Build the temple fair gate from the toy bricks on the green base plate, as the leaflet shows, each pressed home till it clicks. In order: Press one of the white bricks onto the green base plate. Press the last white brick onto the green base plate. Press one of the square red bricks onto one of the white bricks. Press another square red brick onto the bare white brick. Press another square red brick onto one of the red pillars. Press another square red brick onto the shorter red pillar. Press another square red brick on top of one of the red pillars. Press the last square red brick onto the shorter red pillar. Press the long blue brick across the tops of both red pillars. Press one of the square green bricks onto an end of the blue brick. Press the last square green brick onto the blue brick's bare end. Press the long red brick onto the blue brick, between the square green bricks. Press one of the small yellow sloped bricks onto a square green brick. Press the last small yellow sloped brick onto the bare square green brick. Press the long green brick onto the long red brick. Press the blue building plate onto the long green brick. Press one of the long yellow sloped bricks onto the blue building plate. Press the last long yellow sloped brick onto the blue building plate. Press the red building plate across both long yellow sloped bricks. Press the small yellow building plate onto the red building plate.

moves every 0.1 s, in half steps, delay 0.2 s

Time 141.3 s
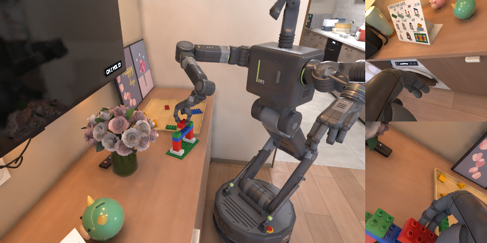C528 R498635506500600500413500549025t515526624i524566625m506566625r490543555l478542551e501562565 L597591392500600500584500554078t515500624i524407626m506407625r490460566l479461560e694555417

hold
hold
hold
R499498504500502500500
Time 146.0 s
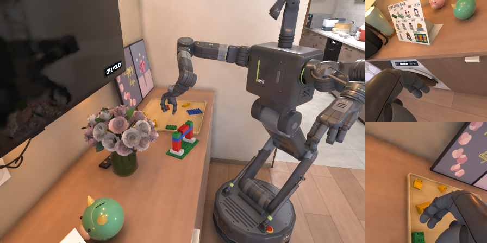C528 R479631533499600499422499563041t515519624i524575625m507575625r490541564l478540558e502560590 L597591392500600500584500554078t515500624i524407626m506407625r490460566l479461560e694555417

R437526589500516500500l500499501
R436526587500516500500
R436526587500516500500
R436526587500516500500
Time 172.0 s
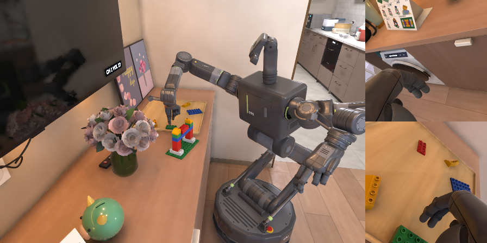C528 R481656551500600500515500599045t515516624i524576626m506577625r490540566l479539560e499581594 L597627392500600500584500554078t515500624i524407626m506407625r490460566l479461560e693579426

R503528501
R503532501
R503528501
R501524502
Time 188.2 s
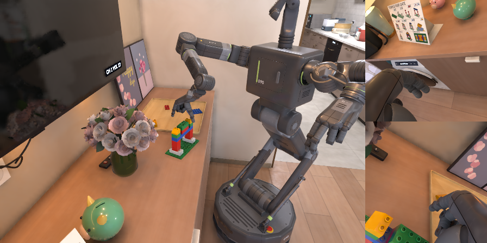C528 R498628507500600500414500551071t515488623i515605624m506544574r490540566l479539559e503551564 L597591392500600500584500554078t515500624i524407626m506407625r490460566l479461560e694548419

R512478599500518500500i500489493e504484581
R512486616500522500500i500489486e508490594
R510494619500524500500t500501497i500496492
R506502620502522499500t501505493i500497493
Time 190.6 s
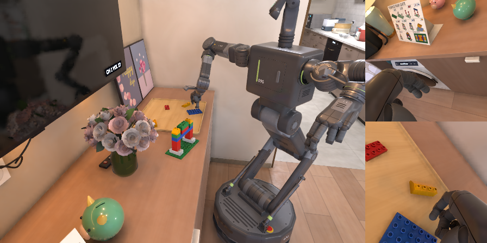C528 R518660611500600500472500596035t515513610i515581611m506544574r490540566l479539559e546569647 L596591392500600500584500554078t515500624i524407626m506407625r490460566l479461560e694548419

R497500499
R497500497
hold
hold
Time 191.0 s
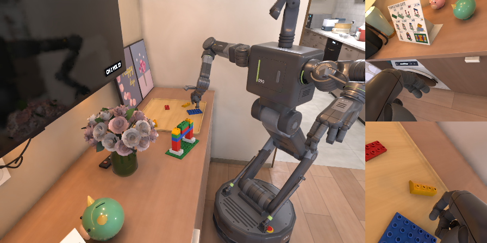C528 R518660611500600500472500596035t515513610i515581611m506544574r490540566l479539559e546569647 L597591393499600500584500554078t515500624i524407626m506407625r490460566l479461560e694548419

hold
R501514497
R501528497
R502538499
R500538500
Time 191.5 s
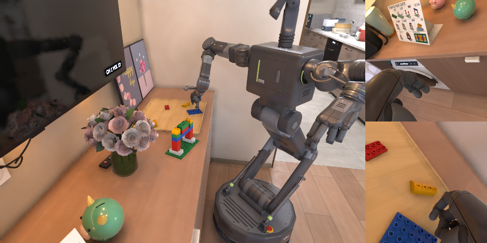C528 R518661610500600500473500596035t515513610i515581611m506544574r490540566l479539559e545569646 L597591392499600500584500554078t515500624i524407626m506407625r490460566l479461560e694548419

R500532500
R499522498t501503497i501497496
R499512498t501505496i501495496
R499506498i500499500
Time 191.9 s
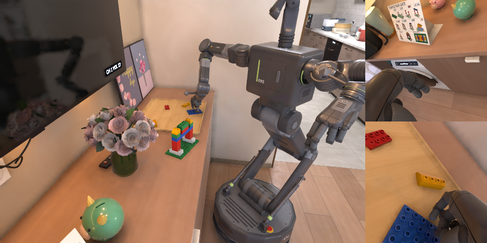C528 R519669610500600500472500596035t515513610i515581611m506544574r490540566l479539559e539571643 L597591392500600500584500554078t515500624i524407626m506407625r490460566l479461560e694548419

R499504498t500502500i500498500
R498504501t500505499i500494499m500500498r500500498l500501499
R498506501t501508499i502490498m500500497r500500497l501500497
Rt501509498i502489497m500500497l501501497
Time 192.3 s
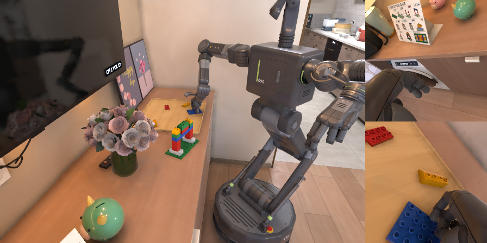C528 R519670610500600500472500596029t516517607i516579608m506544574r490540566l479539559e538572642 L597591392499600500584500554078t515500624i524407626m506407625r490460566l479461560e694548419

Rm500500497r500500497
Ri501490498m501500497r500500497l500500498
Rm501500497l500500498
R498502501m500500497r500500497l500500498
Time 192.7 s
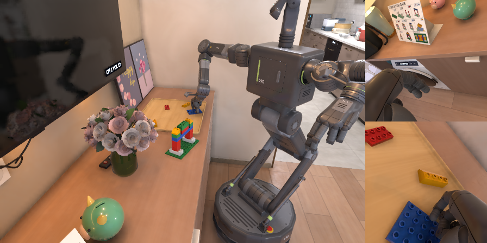C528 R519670610500600500473500596029t516517607i516579608m506544570r490540562l479540556e538572642 L597591392499600500584500554078t515500624i524407626m506407625r490460566l479461560e694548419

R498494501
R497478499m500500497r500501497l500501498
R496456495
R490434484500496500500t500509498m500500497l500501498
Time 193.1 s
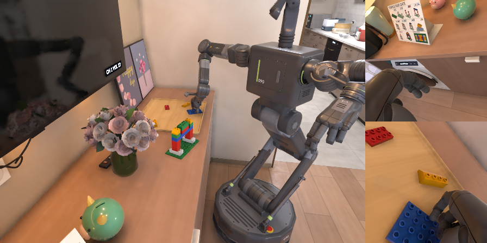C528 R519670610500600500472500596029t516517607i516579608m506544567r491540559l479540554e538572642 L597591392500600500584500554078t515500624i524407626m506407625r490460566l479461560e694548419

R483416468500488500500m500501498r499501499
R472416448500482500500t500510497i502489496l500501499
R465428427500480500500
R462442411500478500500r500501499
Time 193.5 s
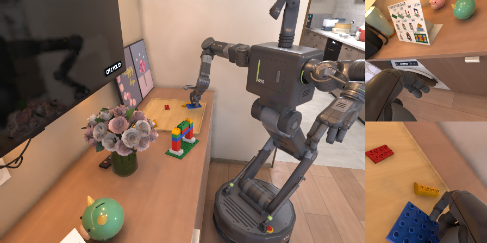C528 R516656606500600500468500595029t516517607i516579608m506544563r490541557l478541552e544569646 L597591393499600500584500554078t515500624i524407626m506407625r490460566l479461560e694548419

R463452403502478499500
R469456401502480499500
R473456399500480500500
R479456399499480498500
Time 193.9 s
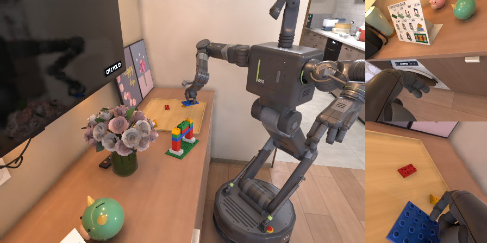C528 R509644589500600501454500589029t516517607i516579608m506545563r490542556l478542551e534571640 L597591392500600500584500554078t515500624i524407626m506407625r490460566l479461560e694548419

R483456398499478498500
R485458398500478500500
R487460397498478501500e438480409
R488464394498480501500e441458400
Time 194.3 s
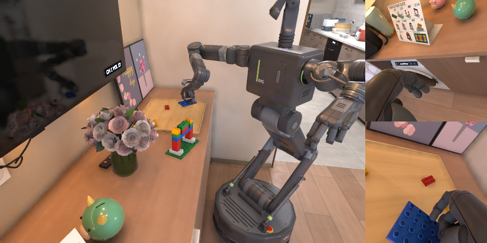C528 R506635568501600500441500581029t516517607i516579608m506545563r490542556l478542551e519572625 L597591392500600500584500554078t515500624i524407626m506407625r490460566l479461560e695548419

R488468394500480500500e448436395
R489476392500480500500e457430386
R489486392500480500500e472428385
R487494392499478498500e484436383
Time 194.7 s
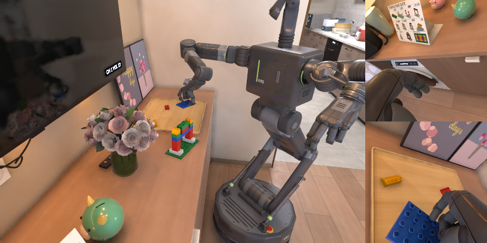C528 R503629546500600500430500572029t516517607i516579608m506545563r490542556l478542551e507565605 L597591392500600500584500554078t515500624i524407626m506407625r490460566l479461560e695548419

R485498393500478500500e490456394
R483506394498480501500e494484401
R483510394498480501500
R485520410497482499500
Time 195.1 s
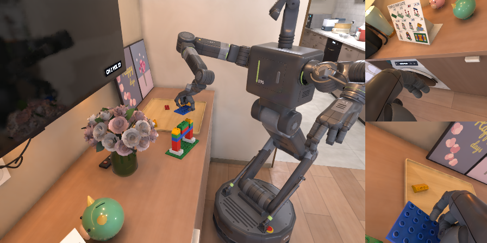C528 R501628524500600501421499561029t516517607i516579608m506545563r490542556l478542551e502552581 L597591392500600500584500554078t515500624i524407626m506407625r490460566l479461560e694548419

R487530437497486499500
R491528467
R496516489
hold
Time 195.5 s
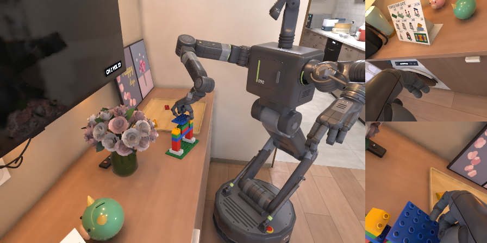C528 R498632508501600500414500552029t516517607i516579608m506545563r490542556l478542551e502554565 L597591392500600500584500554078t515500624i524407626m506407625r490460566l479461560e694548419

hold
hold
hold
hold
hold
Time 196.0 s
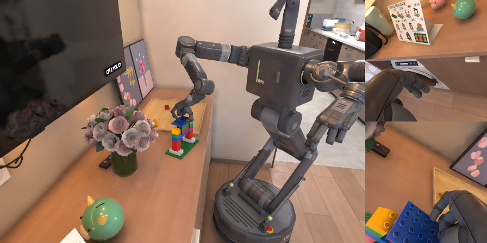C528 R498634507500600500414501552029t516517607i516579608m506545563r490542556l478542551e502555564 L597591392500600500584500554078t515500624i524407626m506407625r490460566l479461560e694548419

R499498504
hold
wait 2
R504504501501494502500
R508510499501492504500
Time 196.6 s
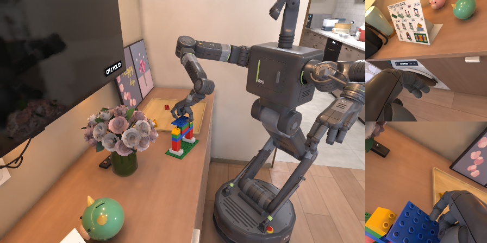C528 R498634507500600500414501552029t516517607i516579608m506545563r490542556l478542551e502555564 L597591392500600500584500554078t515500624i524407626m506407625r490460566l479461560e694548419

R506512500503494501500
R500508500
R500504500
hold
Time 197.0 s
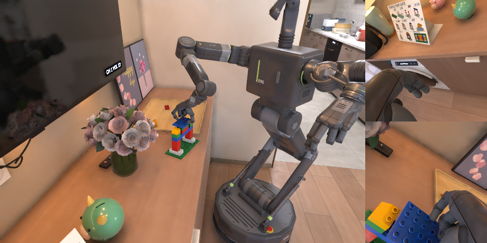C528 R499635507499600501412499548029t516517607i516579608m506545563r490542556l478542551e502556563 L597591392500600500584500554078t515500624i524407626m506407625r490460566l479461560e694548419

R501500504
R500500506
R497500505
R495500504
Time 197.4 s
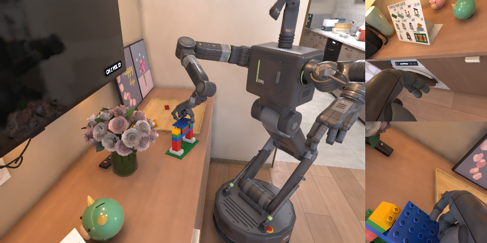C528 R499636507499600501412499548029t516518607i516579608m506545563r490542556l478542551e502556563 L597591392500600500584500554078t515500624i524407626m506407625r490460566l479461560e694548419

R494500500
R497500499
R502502499
R503504501
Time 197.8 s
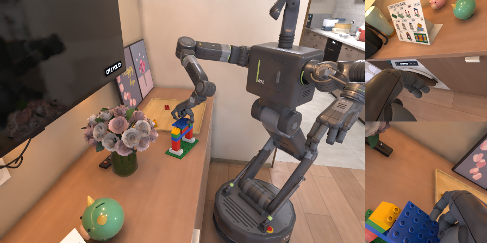C528 R498636507499600501412499548029t516518607i516579608m506545563r490542556l478542551e502556563 L597591392500600500584500554078t515500624i524407626m506407625r490460566l479461560e694548419

R501512502
R501520502t499509498r500501499
R501520502
hold
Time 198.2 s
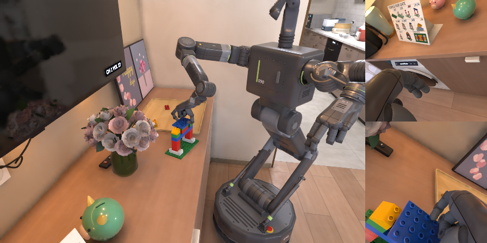C528 R499636507499600501412499548029t516518607i516580607m506545563r490542556l478542551e502557563 L597591392499600500584500554078t515500624i524407626m506407625r490460566l479461560e694548419

R499518504t501509499
hold
hold
R501522502
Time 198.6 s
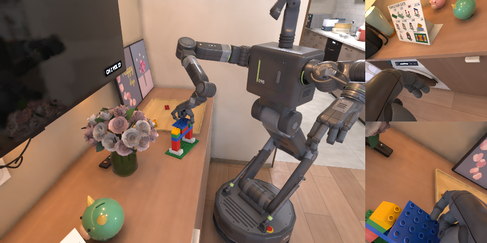C528 R499636507498600500413498549030t516518606i516580606m506545563r490543556l478542551e502557563 L597591392499600500584500554078t515500624i524407626m506407625r490460566l479461560e694548419

R499526503
R499528503
R499528503
hold
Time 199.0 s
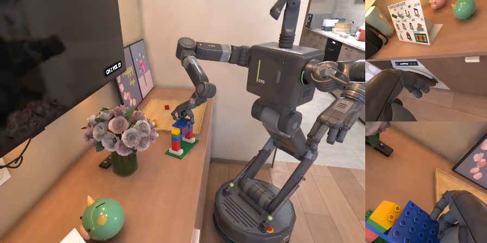C528 R499637507498600500413498548030t516517606i516580606m506545563r490543556l478542551e502557562 L597591392499600500584500554078t515500624i524407626m506407625r490460566l479461560e694548419

R499528503501498497500
hold
hold
R499530504
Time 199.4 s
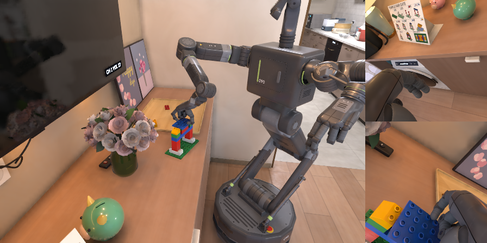C528 R499637507498600500412498548030t516518606i516580606m506545563r490543556l478542551e502558563 L597591392499600500584500554078t515500624i524407626m506407625r490460566l479461560e694548419

R501532504
hold
hold
R499532504
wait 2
R499518504t500505500i501494500
R499504503t499500500i500499500
R501502502t500499500i500501502
Rt499498500i499502503
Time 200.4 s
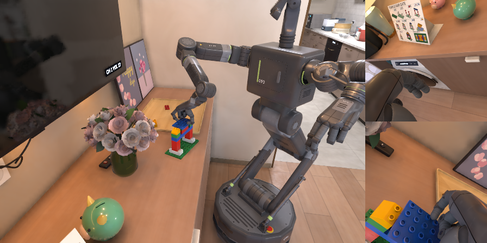C528 R499637507499600500412499548030t516518606i516580606m506545563r490543556l478542551e502558563 L597591392499600500584500554078t515500624i524407626m506407625r490460566l479461560e694549419

R501500502t499497502i499503505
R501496502t500496503i499504506
R501482502t499495503i500506506
R501468502t499494503i500507506
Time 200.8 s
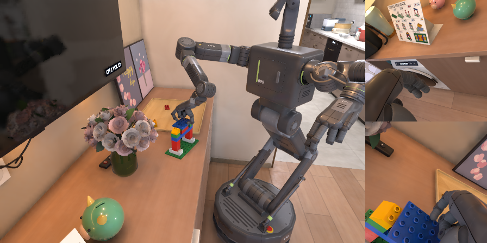C528 R498637507498600501412498548030t516517607i515580609m506545563r490543556l478542551e502557563 L597591392500600500584500554078t515500624i524407626m506407625r490460566l479461560e694548419

R499458503t499497503i500502502m500500502r500499501l500499501
R501460502i500497499m500499505r500499502l500500503
R500476500m500500506r500499505l501498505
R500490500m500500506r500499504l500499503
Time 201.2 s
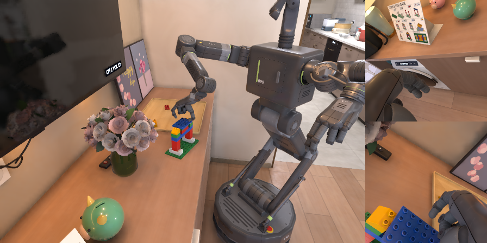C528 R499630507499600501412499548039t515511611i515586615m506545564r490542556l478541552e502554564 L597591392500600500584500554078t515500624i524407626m506407625r490460566l479461560e694548419

Rm500500505r500499506l501498505
Ri500499500m500499504r500499505
R499500503r500499504
Rt505502501i500503501m500500502r500500502
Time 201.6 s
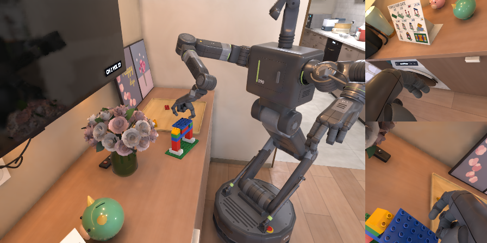C528 R499628507499600501412499548037t515511612i515583613m506544572r490541563l479539557e502552565 L597591392500600500584500554078t515500624i524407626m506407625r490460566l479461560e694548419

Rt528516503i501518503m499502518r500499505l500500501
Rt549536495i504540498m497527545r498508534l499500516
Rt550556480i507546489m497579544r493549554l493521540
Rt525565466i509538482m499599513r492594532l482564537
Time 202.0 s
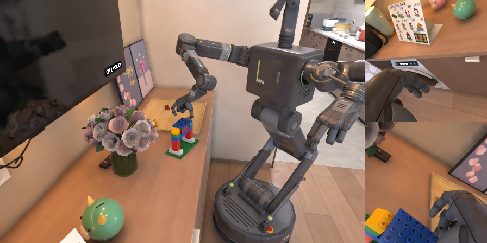C528 R499628507499600501412499548035t533520615i516595616m506543586r490539569l479539560e502552565 L597591392500600500584500554078t515500624i524407626m506407625r490460566l479461560e694548419

Rt493559464i507517489m501579481r494594495l480579509
Rt485536477i505508493r499556476l487559486
Rt492513490i501499501m500510491l497523486
Rt496494506i494478517m499480514r501495504
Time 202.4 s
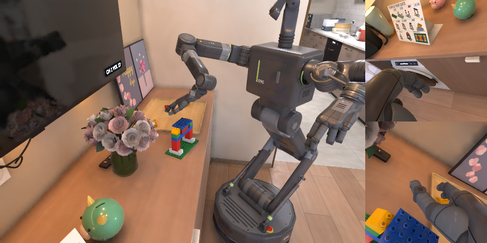C528 R499628507499600501412499548034t568595578i525639601m504647608r482635607l460608597e502552565 L597591392500600500584500554078t515500624i524407626m506407625r490460566l479461560e694548419

Rt492477514i490445528m499431520r502455522l503479513
Rt480465514i493420520m501401488r505411505l510442512
Rt469458502i498431505m503421458r506412465l517424481
Rt470465494i500464498m501464457r506447449l514446458
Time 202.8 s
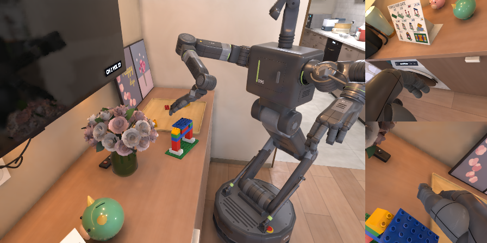C528 R499628507499600501412499548000t556587586i518602624m503601625r484613617l461606598e502552565 L597591392500600500584500554078t515500624i524407626m506407625r490460566l479461560e694548419

Rt481478495i501487498l510480462
Rt491493495i500496499l503498484
Rt498498498i501495499m501500495r500500495l501500495
R499502503501500504500t498498499i500498500
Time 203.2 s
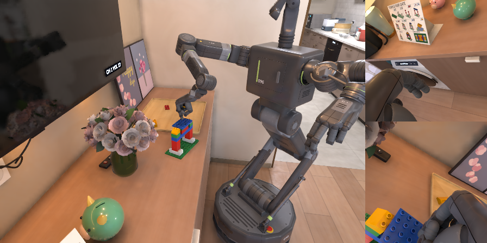C528 R499628507499600501412499548000t524547583i517550625m506544579r490540570l478539562e502552565 L597591392500600500584500554078t515500624i524407626m506407625r490460566l479461560e694548419

R501508502506500513500t498498499m500500497l500500499
R501512504510500518500
R501514504511500520500
R501512504508502516500
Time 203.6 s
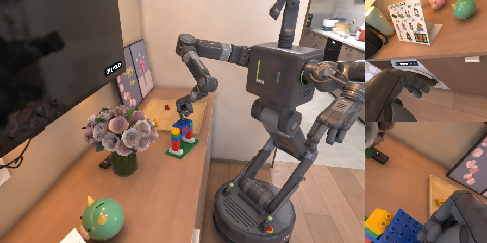C528 R499629507494600504412493548000t521545581i517547624m506544575r490540567l478539559e502553563 L597591392500600500584500554078t515500624i524407626m506407625r490460566l479461560e694548419

R499514503
R497516503
R496524506
R497520505i500499500
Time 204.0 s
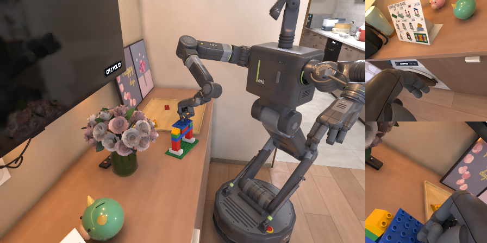C528 R498632507485599508414483548000t521545581i517548624m506544575r490540567l478539559e503554557 L597591392500600500584500554078t515500624i524407626m506407625r490460566l479461560e694548419

R499520503i500499500
Ri500501500
R499518503503498497500i499504501
R499518503i499503501
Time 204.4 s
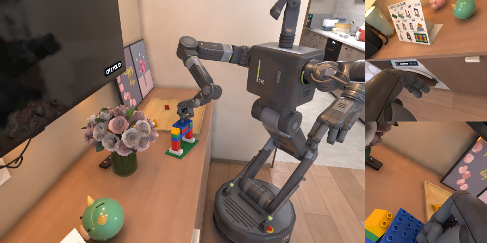C528 R498633508484598508414482548000t521544580i518545623m506544575r490540567l478539559e503555557 L597591392499600500584500554078t515500624i524407626m506407625r490460566l479461560e694548419

Ri499506502
Ri499507502
R499522503i499504502
R499526504i499505502
R499530504
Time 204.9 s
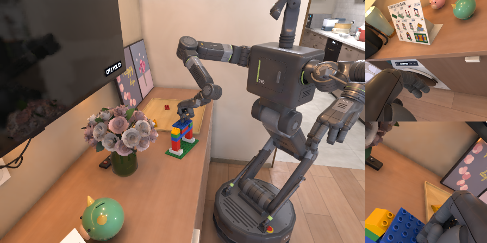C528 R498633508483598508414482547000t521544580i518545623m506544575r490540567l478539559e503555556 L597591392499600500584500554078t515500624i524407626m506407625r490460566l479461560e694548419

R499534504501500496500i499507502
hold
hold
R499518503i499508503
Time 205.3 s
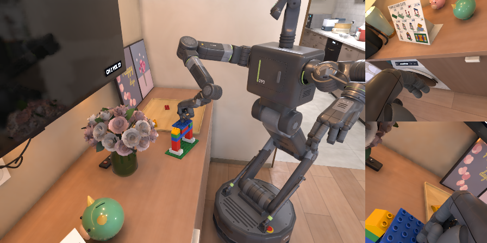C528 R498633508482598508414481548000t521544580i518545623m506544575r490540567l478539559e503556556 L597591392499600500584500554078t515500624i524407626m506407625r490460566l479461560e694548419

R499500503i498510503
R497490503i499508503
R497478503i499506502
R501466502i500501500e504474505
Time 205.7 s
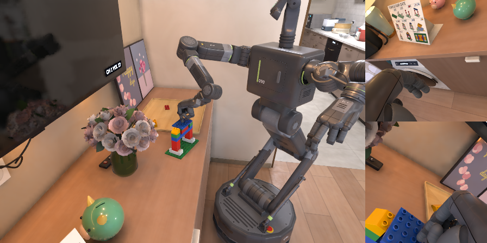C528 R498633507484598508414482548000t521544580i517548624m506544575r490540567l478539559e503555557 L597591392499600500584500554078t515500624i524407626m506407625r490460566l479461560e694549419

R503458501i500497499e509456501
R501456502i500496499e514446497
R498458501i500499500
R498472501
